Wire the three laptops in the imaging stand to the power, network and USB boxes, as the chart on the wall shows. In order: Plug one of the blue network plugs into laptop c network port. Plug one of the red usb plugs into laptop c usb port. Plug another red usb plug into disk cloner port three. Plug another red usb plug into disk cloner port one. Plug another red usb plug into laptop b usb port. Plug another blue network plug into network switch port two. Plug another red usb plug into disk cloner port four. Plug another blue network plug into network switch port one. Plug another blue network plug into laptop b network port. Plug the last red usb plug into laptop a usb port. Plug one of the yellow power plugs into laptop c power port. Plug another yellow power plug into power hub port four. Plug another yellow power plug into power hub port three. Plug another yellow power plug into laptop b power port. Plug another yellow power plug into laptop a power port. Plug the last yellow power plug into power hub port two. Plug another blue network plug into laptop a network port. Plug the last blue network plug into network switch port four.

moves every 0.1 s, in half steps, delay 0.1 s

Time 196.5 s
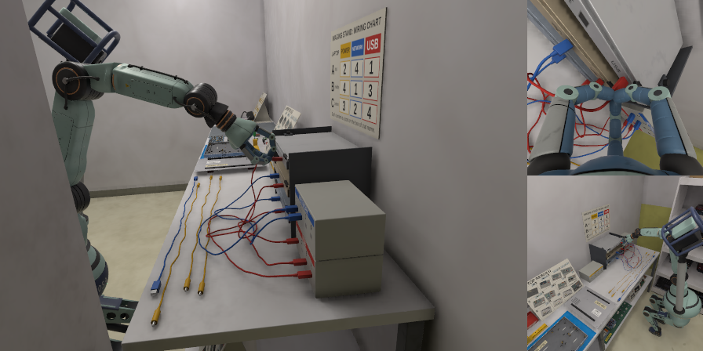C518 R503556468572569504537466413001t500491633i504503631m491506633e374497479

R445468491502502501500t500488502i514508502m490506500
R446486474504512508500t500491501
R449512452507526514500t500496500
R451534436513540519500
R452548429515548520500
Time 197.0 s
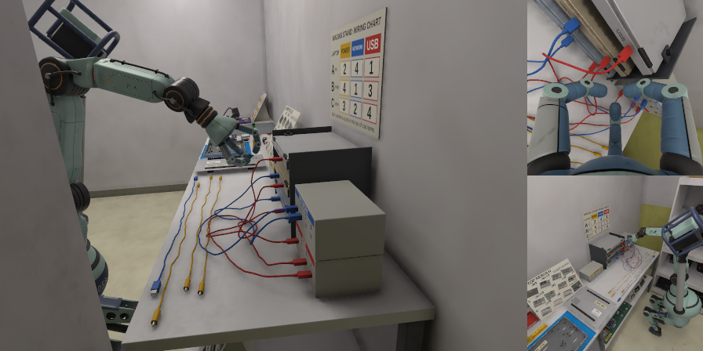C518 R489555460568573498527472408026t500479633i518510633m482511632e363493480

R453554428515554520500
R452556427513556519500
R452556427509556518500
R452556427507558516500
R453556428504560514500
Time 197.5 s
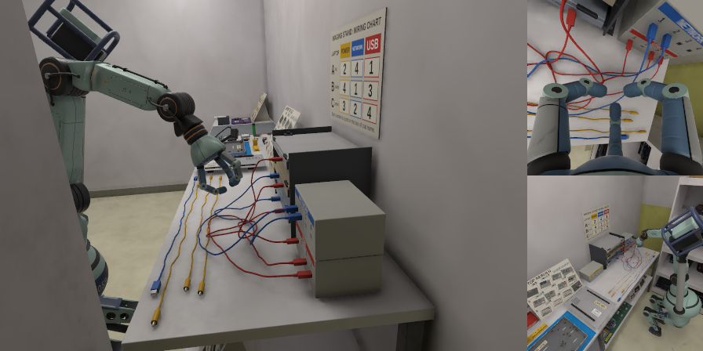C518 R476569440549584478482485403027t500479633i518511633m482511632e364494480

R453556428503560513500
R453556428500558510500
R453556425496560507500
R453556425495558506500
R456554430492556506500
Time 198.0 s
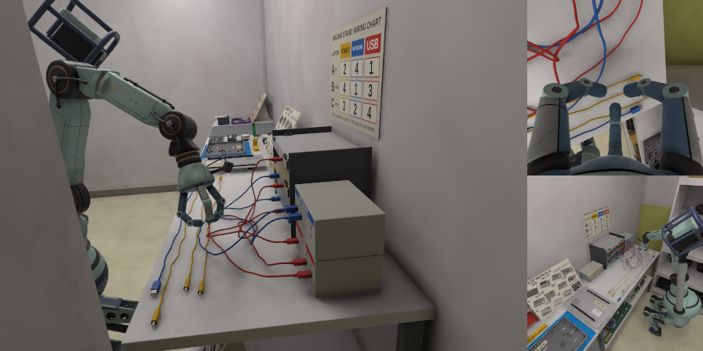C518 R462584420525588459435484426027t500479633i518511633m482511632e371496477

R460552438491550505500
R467550449490542502500
R476552462493530505500
R486552476496520507500
R495544488499510507500
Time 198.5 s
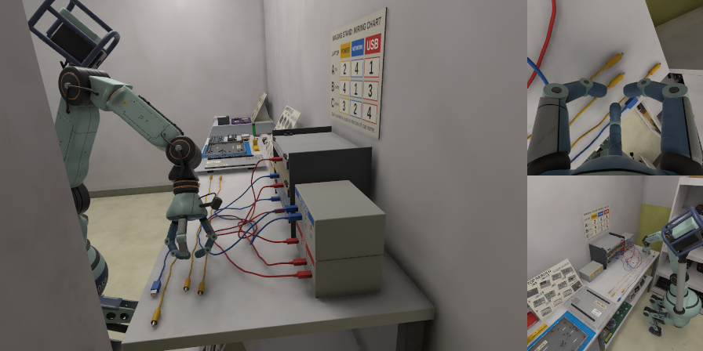C518 R453598406503586449413477456027t500479633i518511633m482511632e382501472

R498534496501504506500
R500520500
hold
hold
hold
R498502499500496500500t500506500i495497500m504497500
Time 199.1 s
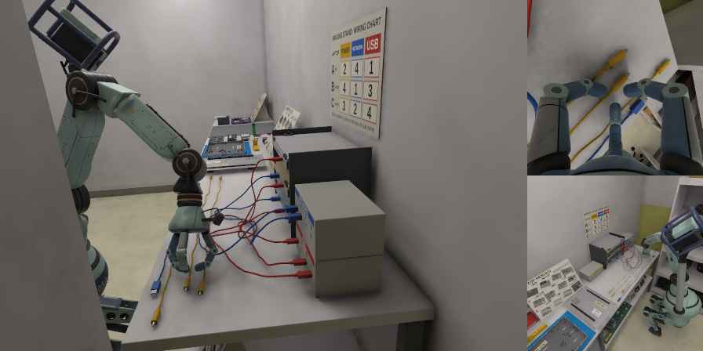C518 R452604405499586449413474459027t500479633i518511633m482511632e387504469

R497506497500492500500
R495508496500490500500
R497508495500490500500t500501499i498499499m502499499
R497510495501490498500t500503498i495497497m504498498
R495512496501492498500t500500499i498499498m502499499
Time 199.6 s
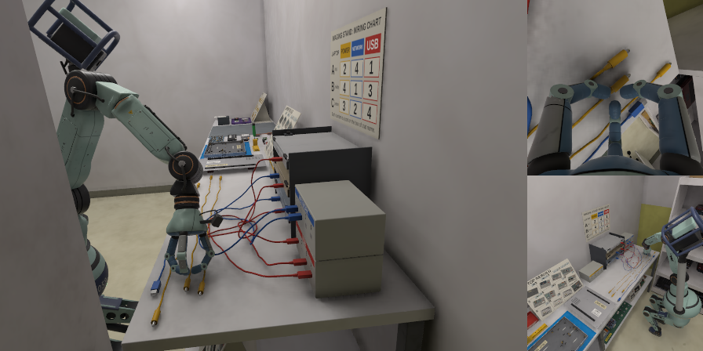C518 R452606404502586449416474453016t500484633i514508633m486508632e386504469

R498510499t500502499i495497498m504498498
R501510498t500499501i501501501m499501501
R500512500i502501502m499501502
R500512500
R500508500
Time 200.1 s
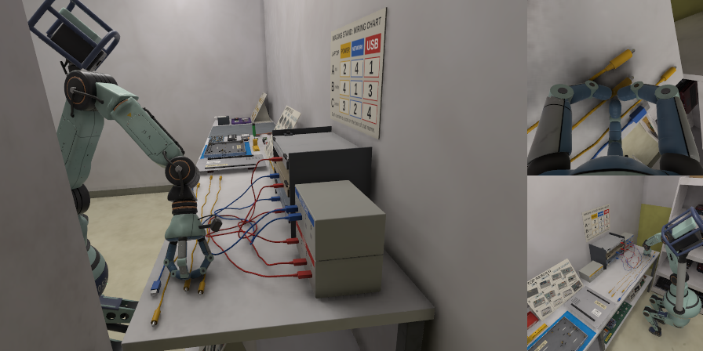C518 R451609403505586450417475450012t500485632i511507631m488507632e386504469

R500508500502500501500t500500501
hold
Rt500499501i501502502
Rm500499500
Rt500504501i497499502m504497500
R498510499i497499501
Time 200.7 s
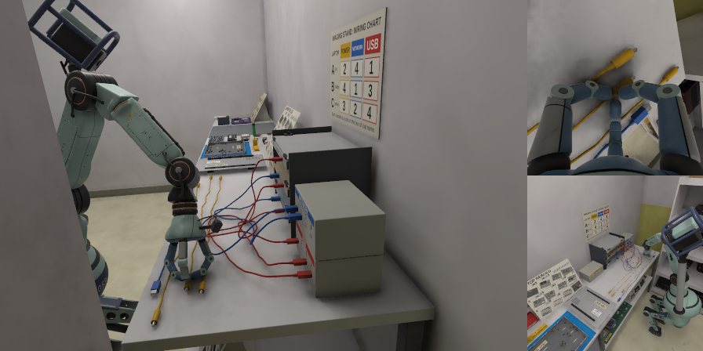C518 R451609404505586450417475450013t500486632i513507631m487508633e387504468

Rt500505500i496499501m504497500
Rt500500499m505497500
Ri500501501m505497500
Rt500501499i500500501m501499499
R498508499t500505498i496499498m504498496
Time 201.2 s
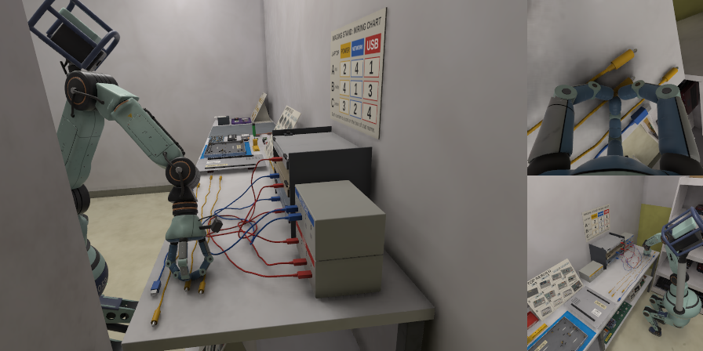C518 R452609404505586450417475450007t500488633i513506632m492504634e387504468

R498500499
R498490499i495498499
R498476499t500504498i496498499
R499468502t500504497i496498498m505496495
R500466503t500505497i496498498m507495495
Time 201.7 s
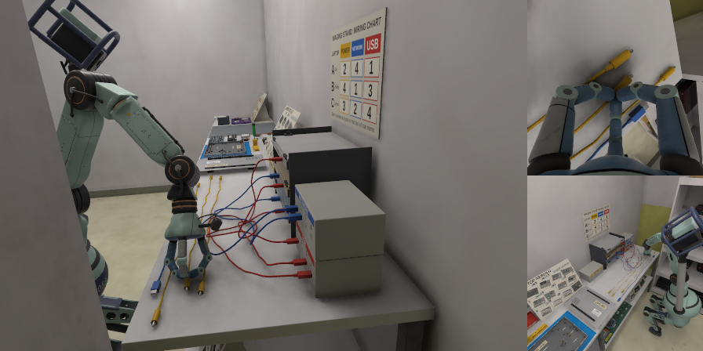C518 R451607403504586450417475450004t500490633i510506630m492506633e386503469

R500476503
R500488503t500504498i500500501m505495496
Rt500505497i499499500m506494495
R500500500i498499500
Ri498499499
